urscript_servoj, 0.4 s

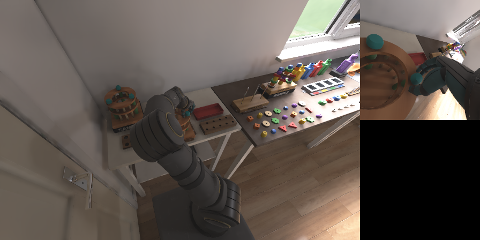R joints -53 37 -64 110 3 33 60, 499 -85 167, -1 1 -100, 46 -89 -2, 39, tips 12 13 104, 19 65 105, 5 65 105. Torso joints 574. Base. Camera 12 133 742, 61 -22 -76, -34 -94 0
servoj([-0.9234, 0.6505, -1.1228, 1.9152, 0.0545, 0.5829, 1.0447])
rq_move(132)
set_thumb([0.012, 0.013, 0.104])
set_index([0.019, 0.065, 0.105])
set_middle([0.005, 0.065, 0.105])
set_torso([0.574])
set_base([0.000, 0.000, 0.0000])

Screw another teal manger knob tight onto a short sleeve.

servoj([-0.4530, 0.2861, -0.6604, 2.0885, 0.0120, 0.2106, 0.2865])
rq_move(134)
set_thumb([0.013, 0.013, 0.104])
set_base([0.000, 0.000, 0.0001])
